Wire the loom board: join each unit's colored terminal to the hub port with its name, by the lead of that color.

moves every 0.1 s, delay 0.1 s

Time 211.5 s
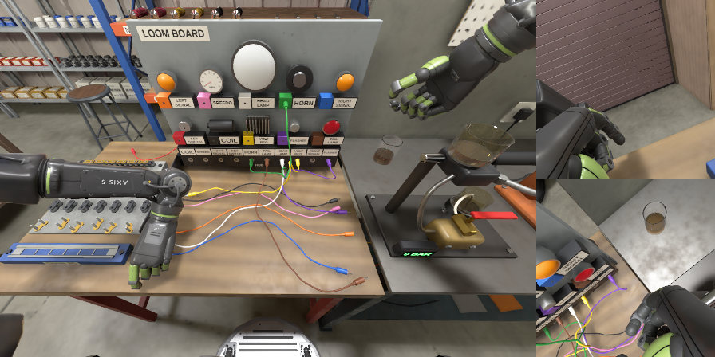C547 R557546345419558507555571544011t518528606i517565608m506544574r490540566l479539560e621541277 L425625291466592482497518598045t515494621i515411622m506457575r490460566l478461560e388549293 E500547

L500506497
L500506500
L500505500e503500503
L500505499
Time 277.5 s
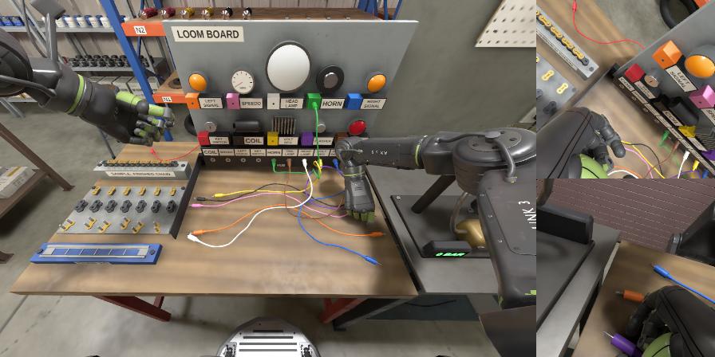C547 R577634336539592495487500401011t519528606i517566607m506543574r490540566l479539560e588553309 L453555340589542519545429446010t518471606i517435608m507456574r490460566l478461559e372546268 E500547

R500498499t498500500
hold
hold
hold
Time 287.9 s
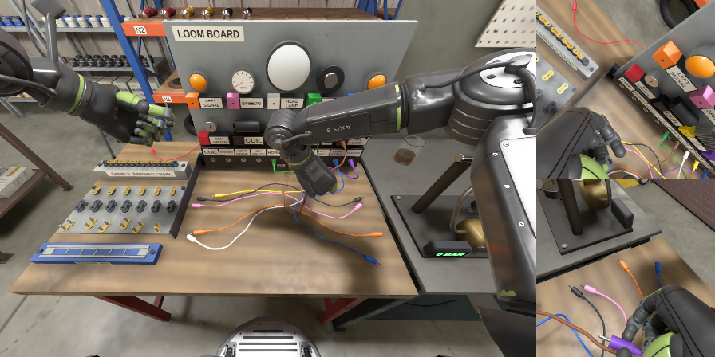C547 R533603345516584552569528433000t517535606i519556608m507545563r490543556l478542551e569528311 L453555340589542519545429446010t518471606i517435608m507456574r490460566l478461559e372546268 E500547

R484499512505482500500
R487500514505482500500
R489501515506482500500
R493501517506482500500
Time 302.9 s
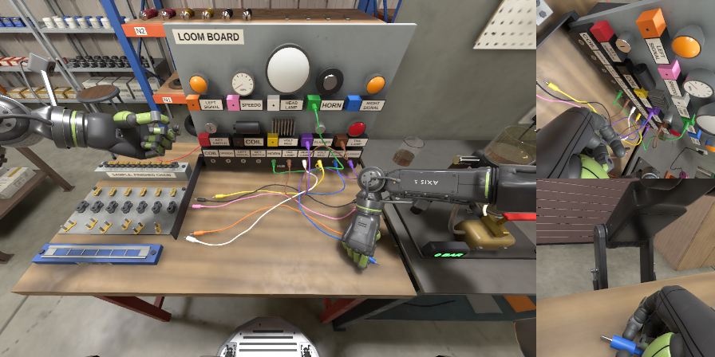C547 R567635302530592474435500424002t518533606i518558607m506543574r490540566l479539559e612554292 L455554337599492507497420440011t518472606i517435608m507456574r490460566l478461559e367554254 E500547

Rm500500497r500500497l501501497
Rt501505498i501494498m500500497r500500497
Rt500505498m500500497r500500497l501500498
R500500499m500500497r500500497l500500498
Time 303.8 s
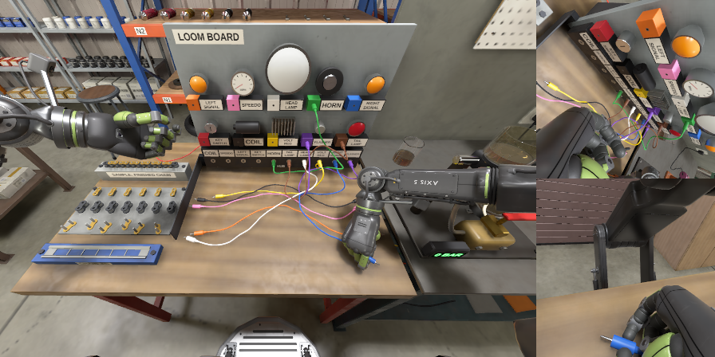C547 R566635302530592474435500424000t518535605i519557607m507544566r490540559l479540553e611554292 L455554337599492507497420440011t518472606i517435608m507456574r490460566l478461559e367554254 E500547

hold
R500492500t500507497i501493496m500501499r500501499l500501499
R500483501t501512495i502489494m500501500l500501500
R500473505t502514493i503487492m500501500r500501499l500501500
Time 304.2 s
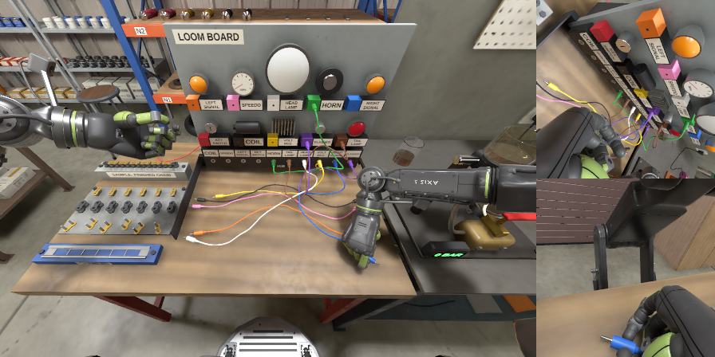C547 R566633302530592474435500424001t518535606i519556607m507544563r490541557l478541551e612552291 L455554337599492507497420441011t518472606i517435608m507456574r490460566l478461559e367554254 E500547

R499467508501499500500t502515492i503486492r499501499
R498467510504494500500
R498471510506489501500m500500499r500501499l500500499
R498474511508486501500r500501499
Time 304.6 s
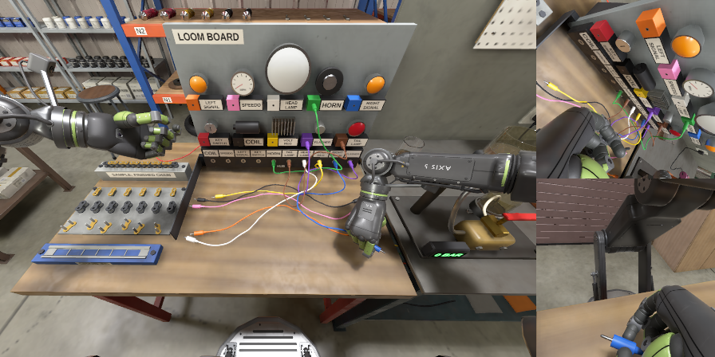C547 R566621306531593480440502420000t518535606i519556608m507545563r490542557l478542551e612546291 L455554337599492507497420440011t518472606i517435608m507456574r490460566l478461559e367554254 E500547

R498474513509484500500
R497474513509483501500
R497475514509483501500
R498476515509484501500
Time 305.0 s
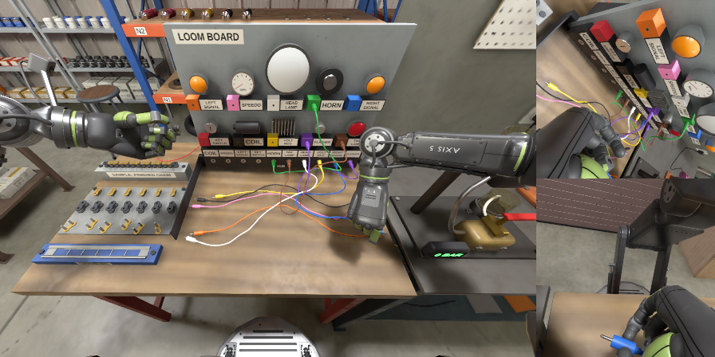C547 R565610312532595500460513409000t518535606i519556608m507545563r490543556l478542551e610540291 L455554337599492507497420441011t518472606i517435608m507456574r490460566l478461559e367554254 E500547

R498476515509484501500e493483502
R498477516509484501500
R498477516509484500500
R497478516509484500500
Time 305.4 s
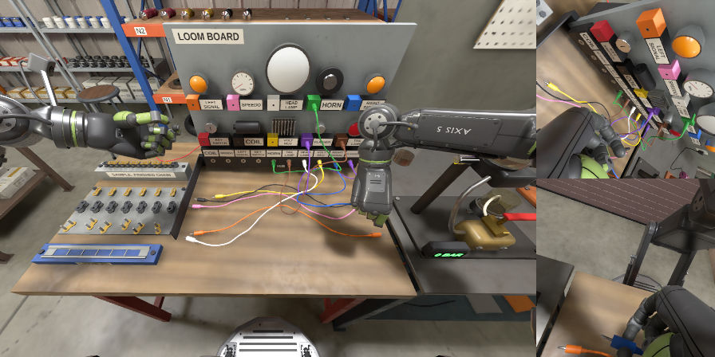C547 R564600320528594520483525405000t518535606i519556608m507545563r490543556l478542551e608534292 L455554337599492507497420441011t518472606i517435608m507456574r490460566l478461559e367554254 E500547

R497479517509484501500
R498480517509484501500
R498481517510484501500
R498482517510484501500
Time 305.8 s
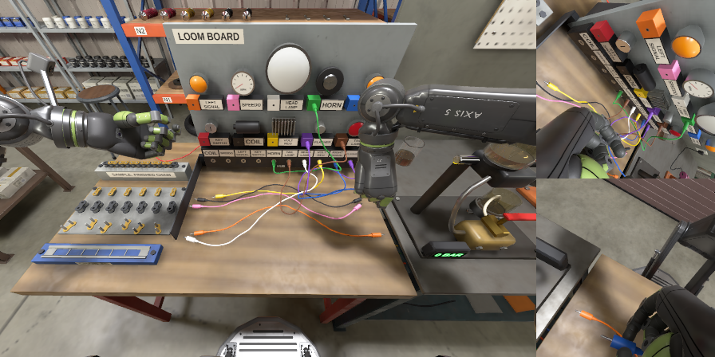C547 R562591329519590538506538408000t518535606i519556608m507545563r490543556l478542551e607530291 L455554337599492507497420440011t518472606i517435608m507456574r490460566l478461559e367554254 E500547

R498483517509484501500
R498483517509483501500
R499484516509484501500
R499486517510484501500
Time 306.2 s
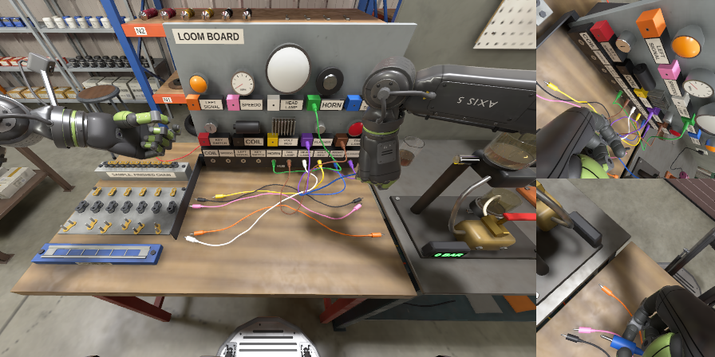C547 R560584337506584553527550418000t518535606i519556608m507545563r490543556l478542551e608528290 L455554337599492507497420441011t518472606i517435608m507456574r490460566l478461559e367554254 E500547

R499487517510484501500
R499488517509484501500
R499489516509484500500
R499490516509484501500
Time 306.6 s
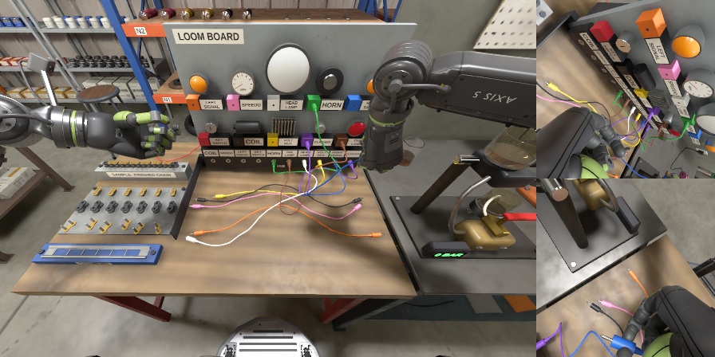C547 R559578346491576564544561434000t518535606i519556608m507545563r490543556l478542551e610528288 L455554337599492507497420440011t518472606i517435608m507456574r490460566l478461559e367554254 E500547

R500491516509484501500e507499492
R500492517510484501500e507501493
R500492517510484501500
R501494517509483501500
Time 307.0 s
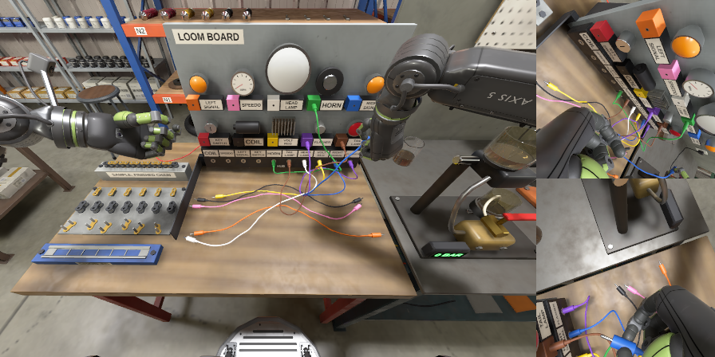C547 R558575354473567570556569455000t518535606i519556608m507545563r490543556l478542551e613529285 L455554337599492507497420440011t518472606i517435608m507456574r490460566l478461559e367554254 E500547

R501495517509483501500
R501496516510484501500
R501496516510485501500
R501497516509485501500
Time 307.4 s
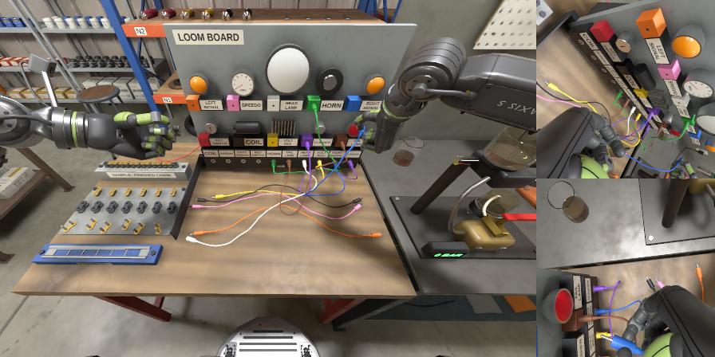C547 R557573362455556569563575480000t518535606i519556608m507545563r490543556l478542551e616533282 L455554337599492507497420441011t518472606i517435608m507456574r490460566l478461559e367554254 E500547

R502498517508486500500
R501498519505490500500
R501498522503495501500
R500498520
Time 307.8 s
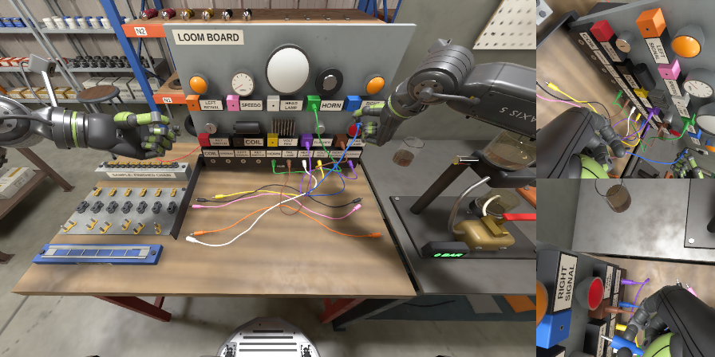C547 R557572370442550565564576499000t518535606i519556608m507545563r490543556l478542551e616536283 L455554337599492507497420440011t518472606i517435608m507456574r490460566l478461559e367554254 E500547

R500499516
R500499508
hold
hold
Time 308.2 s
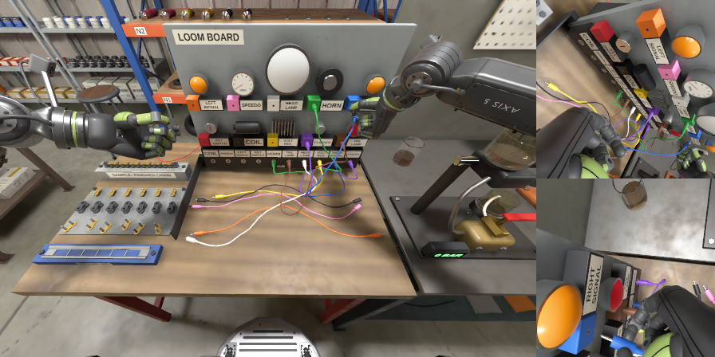C547 R556572376442549565564577500000t518535606i519556608m507545563r490543556l478542551e614536285 L455554337599492507497420441011t518472606i517435608m507456574r490460566l478461559e367554254 E500547

hold
hold
R501499500
R501499502
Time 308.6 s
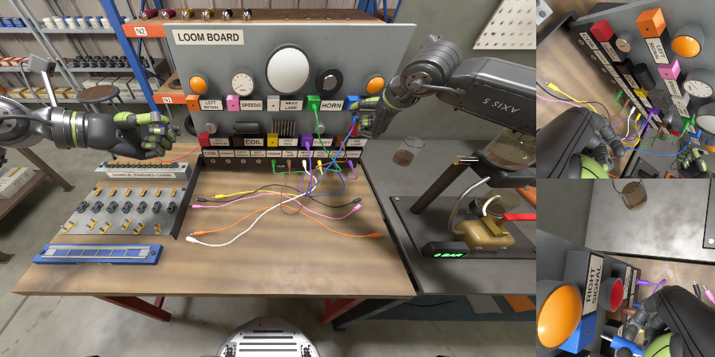C547 R557572376442549565564577500000t518535606i519556608m507545563r490543556l478542551e614536286 L455554337599492507497420440011t518472606i517435608m507456574r490460566l478461559e367554254 E500547

R501498504
R501498505
R501498504
R501498503
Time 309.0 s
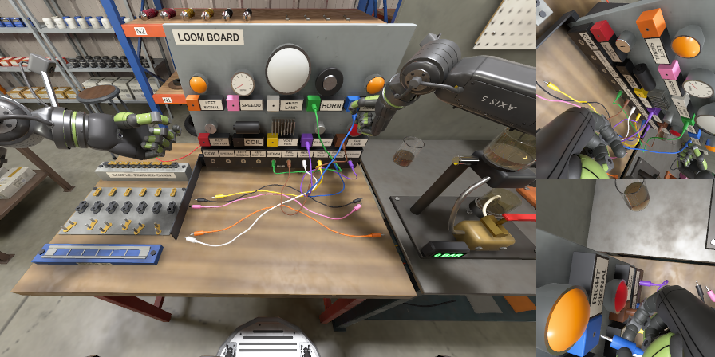C547 R557572378442549565564577500000t518535606i519556608m507545563r490543556l478542551e613536287 L455554337599492507497420441011t518472606i517435608m507456574r490460566l478461559e367554254 E500547

R501498502
R501499503
R502498502
R503496500
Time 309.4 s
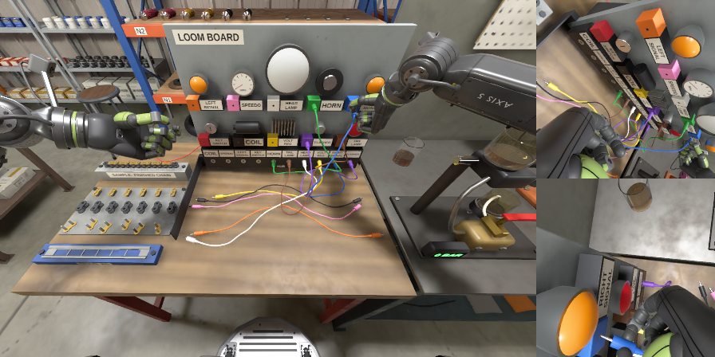C547 R557572380442549565564577500000t518535606i519556608m507545563r490543556l478542551e613536288 L455554337599492507497420440011t518472606i517435608m507456574r490460566l478461559e367554254 E500547

R505494500
R505494501
R505495501
R504496502
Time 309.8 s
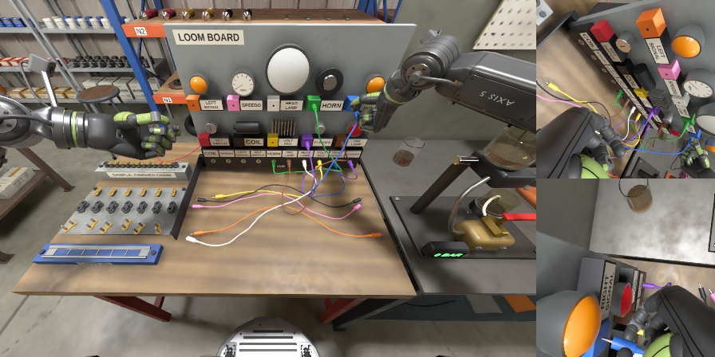C547 R558571380442549565564577500000t517535606i518556608m507545563r490543556l478542551e613535287 L455554337599492507497420440011t518472606i517435608m507456574r490460566l478461559e367554254 E500547

R502496503t504515492i503485490
R501499499500500500500
hold
hold
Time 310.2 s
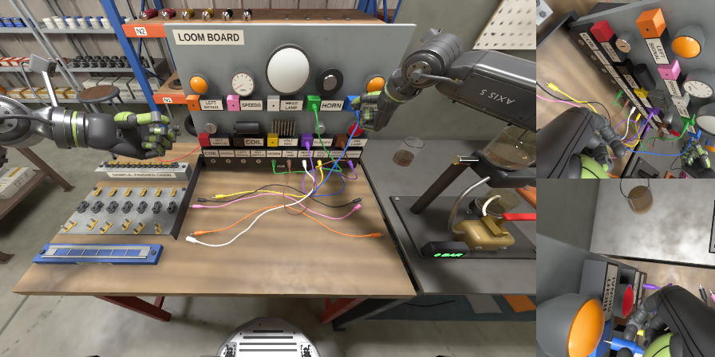C547 R558571380442549565564577499000t518535606i519556608m507545563r490543556l478542551e613535287 L455554337599492507497420441011t518472606i517435608m507456574r490460566l478461559e367554254 E500547

hold
hold
hold
Ri503484489
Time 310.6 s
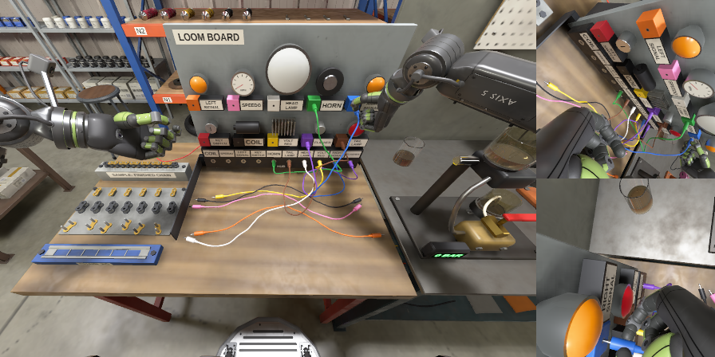C547 R559571380442549565564577499000t518535606i519556608m507545563r490543556l478542551e613535287 L455554336599492507497420441011t518472606i517435608m507456574r490460566l478461559e367554254 E500547

R502498501t503518490i503483488
R502496503
R503496507t504518489
R502497510
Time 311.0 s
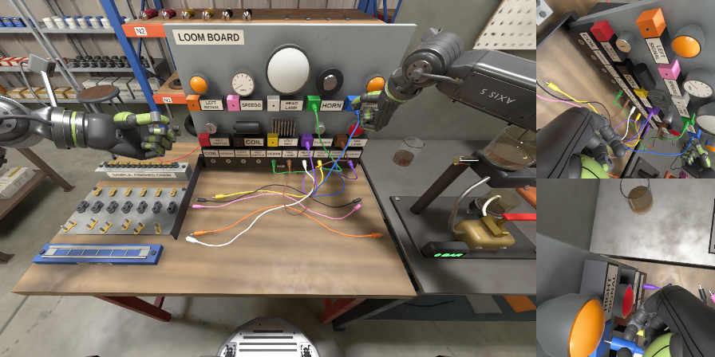C547 R559570381442549564564577499000t517535606i518557608m507545563r490543556l478542551e612535288 L455554337599492507497420440011t518472606i517435608m507456574r490460566l478461559e367554254 E500547

R502498510t502519489i504482488
R502498509
R502499508
hold
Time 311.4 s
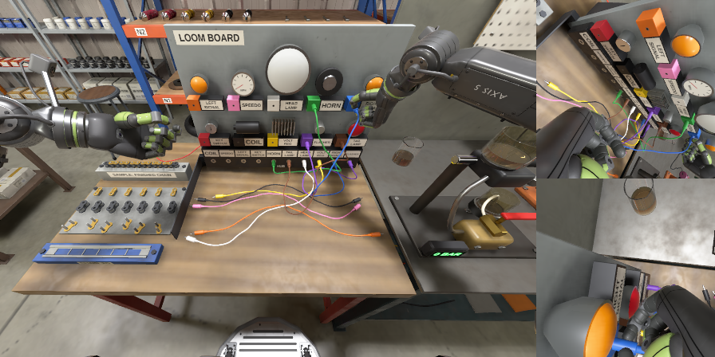C547 R559570384442550564564577499000t516536606i518557609m507545563r490543556l478542551e611535291 L455554337599492507497420440011t518472606i517435608m507456574r490460566l478461559e367554255 E500547

R502499508
R502499509
hold
R501500509
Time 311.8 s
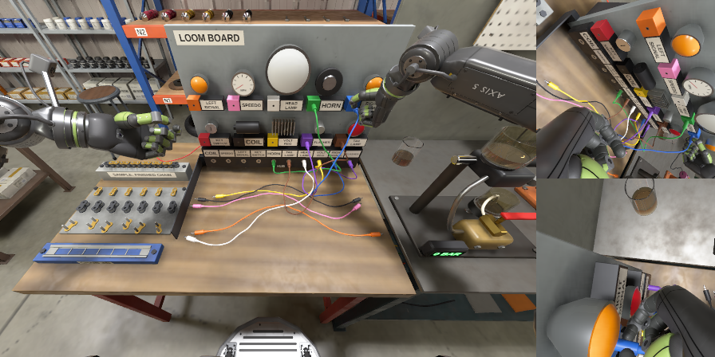C547 R559570385442550565564577499000t514536606i518557609m507545563r490543556l478542551e611535291 L455554337599492507497420440011t518472606i517435608m507456574r490460566l478461559e367554256 E500547

hold
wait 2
R501500504t505517490
R501500501t505510495i503489492m500499504r500499502l501500501
R501500500t504500500i501501497m500500507r500498507l501498506
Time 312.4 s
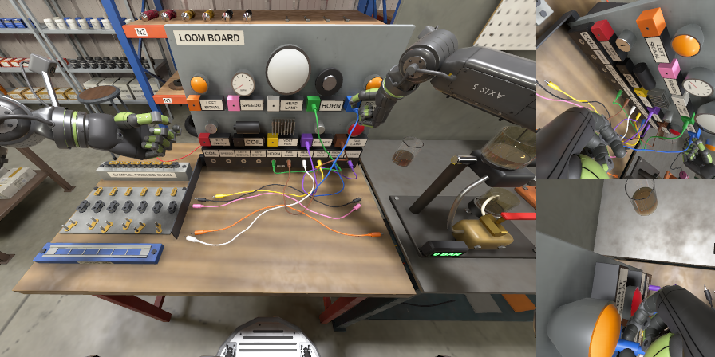C547 R559570384442549565564577499000t515535606i520557609m507544563r490542556l478542551e611535290 L455554337599492507497420440011t518472606i517435608m507456574r490460566l478461559e367554255 E500547

Rt502494501i498507499m500501508r500498506l501497507
Rt502493501i495509499m500500506r500499504l501498506
Rt501493501m500499505r500500504l500499504
Rt500498500i498502500m500500502r500500504l500500502
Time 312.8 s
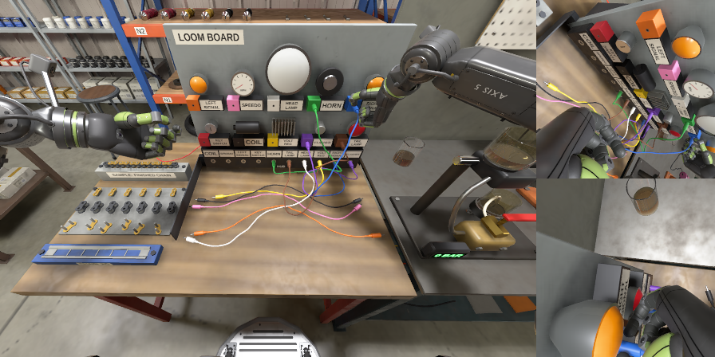C547 R559570384442549565564577499011t517529607i518565607m507544572r490540563l479539558e611535289 L455554337599492507497420441011t518472606i517435608m507456574r490460566l478461559e367554254 E500547

Rm499500502r500500505
Rt499494499i499506500m499500502r500500505
Rt498485505i498518507 L500499499500499503500
Rt497482512i498520514m500500502r500501503 L500499499500498506500
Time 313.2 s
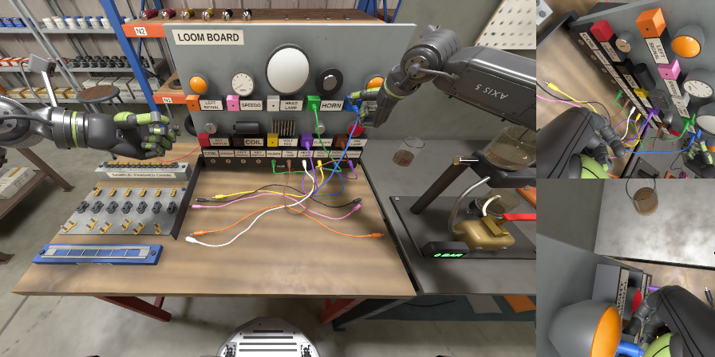C547 R559570384442549565564577499021t517522608i516573610m506544574r490540567l479539559e611535289 L455554337600493507499420441011t518472606i517435608m507456574r490460566l478461559e367554254 E500547

Rt498484514 L501498499499498508500
Ri499506506 L501499499499497511500
Rt498496503r500500501 L500499499499496514500
Rt499500500r499500500 L500498498499495516500
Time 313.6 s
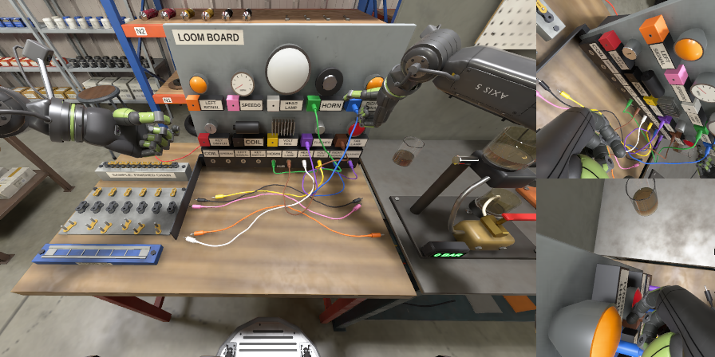C547 R559570384442549565564577499045t514506621i515588622m506544575r490540568l479539559e611535289 L455555337599509511514420442011t518472606i517435608m507456574r490460566l478461559e367552257 E500547

Rt500499500 L500498498498495518500
Rt502499500i501500500r500500499 L500498499498494518500
Rt501499500m500499500 L501498499499494518500
L501498499499495518500
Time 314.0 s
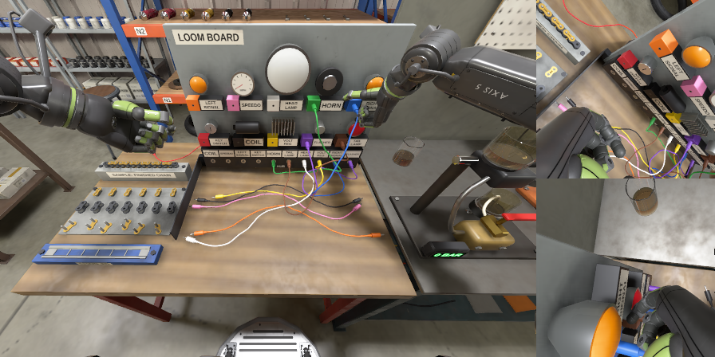C547 R559570384442549565564577499045t515505621i515588622m506544575r490540567l478539559e611535289 L454555337592536519540426446011t518472606i517435608m507456574r490460566l478461559e370549264 E500547

Rr500501500 L500498499498495517500
Rr500501500 L500499499498495517500
Rm501500500r500501500 L501499498499495518500
Rt499500500 L501498498499495518500e515481522
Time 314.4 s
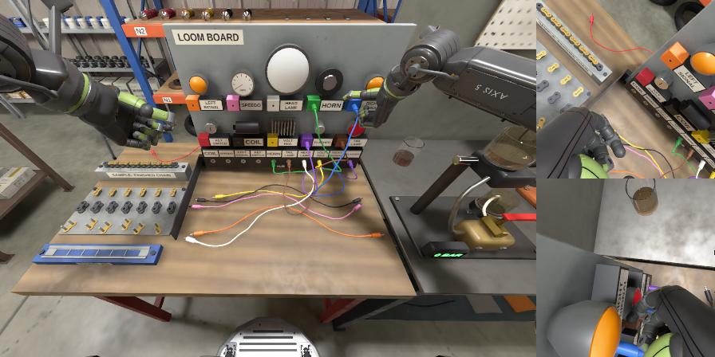C547 R559570384442549565564577499045t515506621i515588622m506543575r490540566l478539559e611535289 L454556337577559524562439451011t518472606i517435608m507456574r490460566l478461559e375543274 E500547

Rm500501500 L501498499499495518500
L500498499498495518500
L501499499498494517500
L501499498499494517500
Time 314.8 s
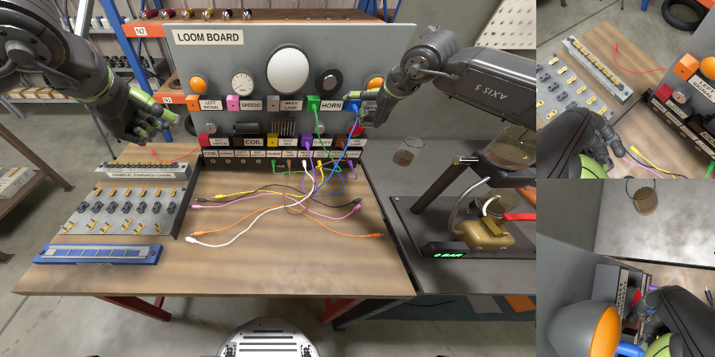C547 R559570384442549565564577499045t514506621i515588622m506544574r490541566l478539559e611535289 L453556337557577528580456458011t518472606i517435608m507456574r490460566l478461559e382535283 E500547

L501498498499495517500e520477515
L501499499498496516500e519474510
Rr500499500 L501499499499496514500e517476507
L500499499499497511500e515479504
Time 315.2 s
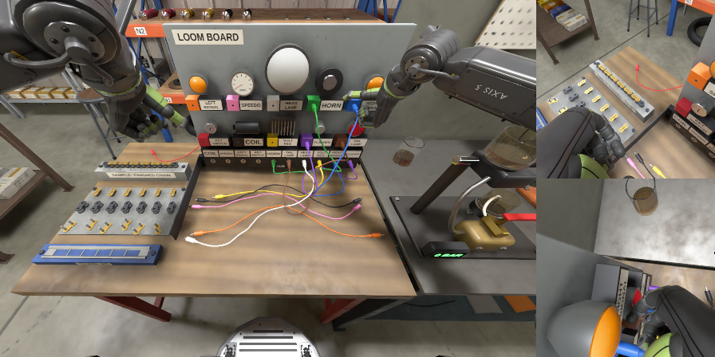C547 R559570383442549565564577499045t514506621i515588622m506544574r490540566l478539559e611535289 L452556337535589530590476464011t518472606i517435608m507456574r490460566l478461559e390525287 E500547

L500499499499498508500
R500498498 L500499498500498506500e508488502
R501497492
R503495483
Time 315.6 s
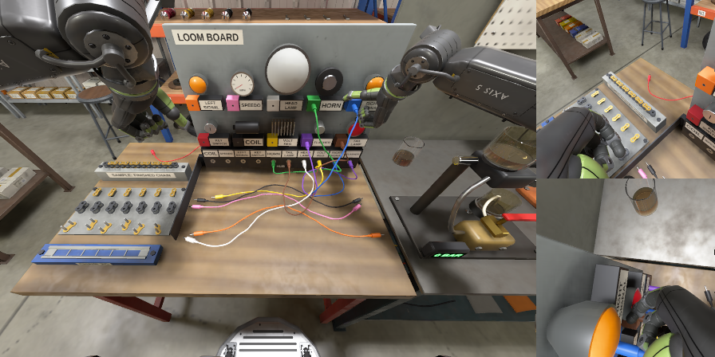C547 R559570382442549565564577499045t514506621i515588622m506544574r490540566l478539559e612535288 L452556337526592531593485467011t518472606i517435608m507456574r490460566l478461559e393520288 E500547

R504492473
R505490467501499499500
R503491469502495496500
R500493475503491493500
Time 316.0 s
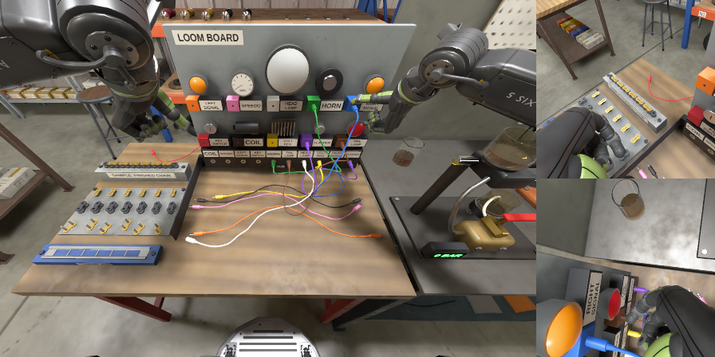C547 R561567370441550564566575503045t514506621i515588622m506544574r490540566l478539559e618536280 L452556337526592530593485467011t518472606i517435608m507456574r490460566l478461559e393520288 E500547

R496495483504488491500
R493496487504486489500
R489498489504485488500
R486499489505486488500 L499499499
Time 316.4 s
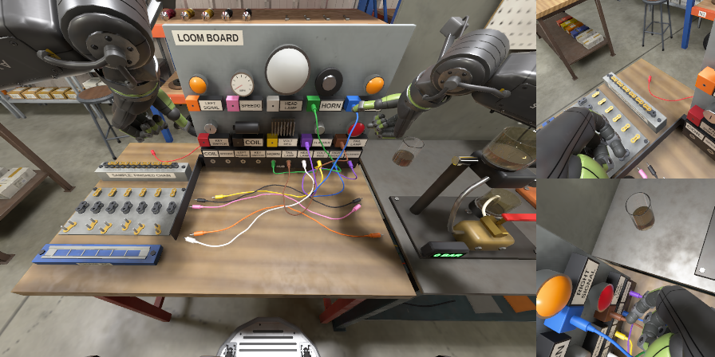C547 R559566364437555555574564521045t514506621i515588622m506544574r490540566l478539559e620536277 L452557337526592530593485467011t518472606i517435608m507456574r490460566l478461559e393520288 E500547

R483501489505486489500
R480501490505485489500
R476503492505485488500e494494507
R472505493505486488500e491491510
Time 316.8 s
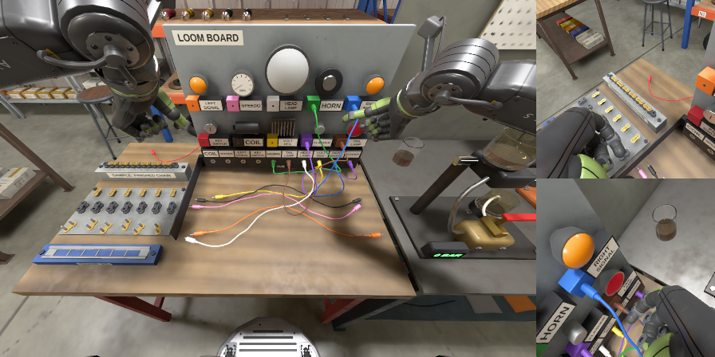C547 R550567360437563545577548542045t514506621i515588622m506544574r490540566l478539559e619534278 L452556337526592530593485467011t518472606i517435608m507456574r490460566l478461559e393520288 E500547

R469507494505486489500
R465508494505485489500
R462510494505485488500
R459512495505486488500
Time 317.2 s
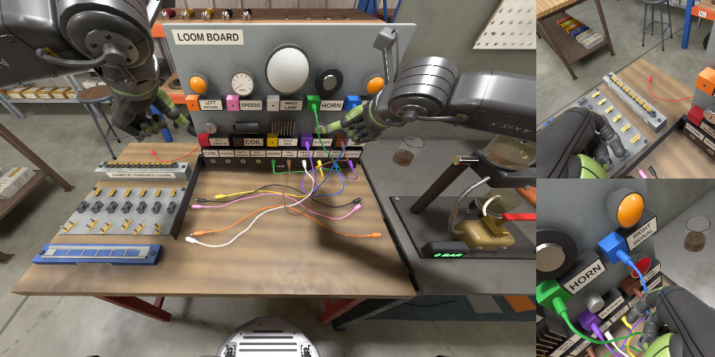C547 R536572357439570537573531561045t514506621i515588622m506544574r490540566l478539559e613532286 L452556337526592530593485467011t518472606i517435608m507456574r490460566l478461559e393520288 E500547

R456513496505486489500
R453514497505486489500
R451516497505486489500e462494529
R450517498505486489500e458495528
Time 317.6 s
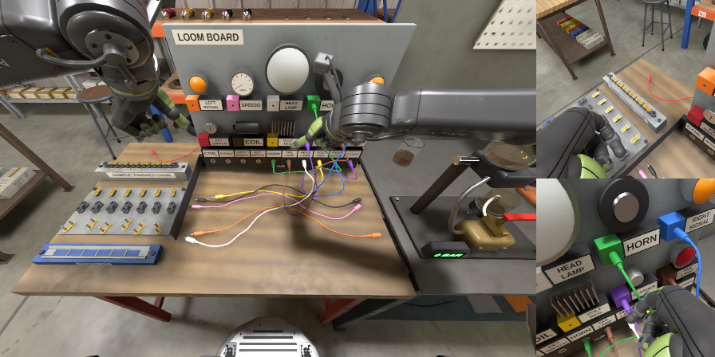C547 R517579356445578530562514577045t514506621i515588622m506544574r490540566l478539559e599529298 L452556337526592530593485467011t518472606i517435608m507456574r490460566l478461559e393520288 E500547

R449517498505486489500e457498526
R449519498505486489500e454503525
R449520499505486490500e453504522
R450521499505486490500
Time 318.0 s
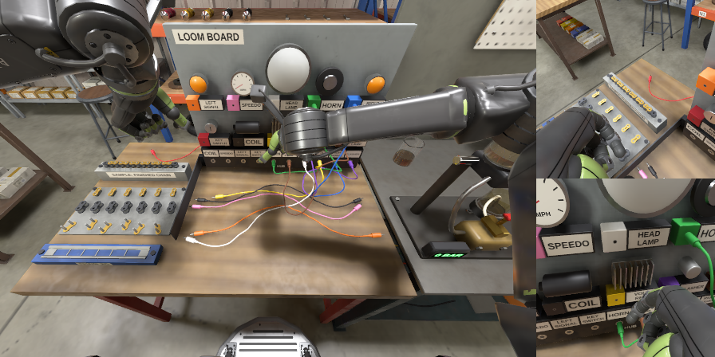C547 R492589356454585524543498590045t514506621i515588622m506544574r490540566l478539559e579530308 L452556337526592530593485467011t518472606i517435608m507456574r490460566l478461559e394520288 E500547

R451521499505486489500
R451522499506486489500
R453523498506486489500
R455524498505486490500
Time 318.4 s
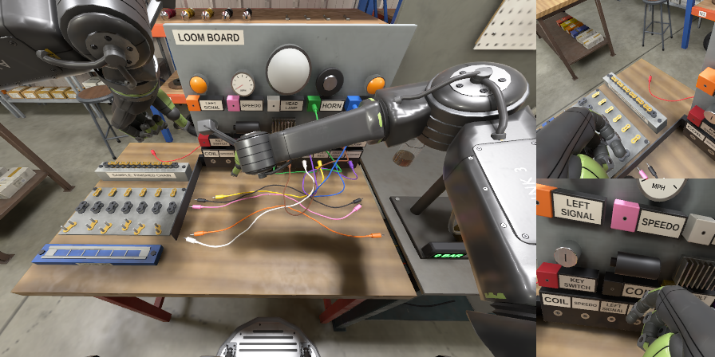C547 R474598355463590522524486596045t514506621i515588622m506544574r490540566l478539559e558534314 L452557337526592530593485467011t518472606i517435608m507456574r490460566l478461559e394520288 E500547

R457525499504490492500e457523504
R459527499502494495500e463540504
R463530498501497498500e468552502
R468532498e474556498 Le501503501
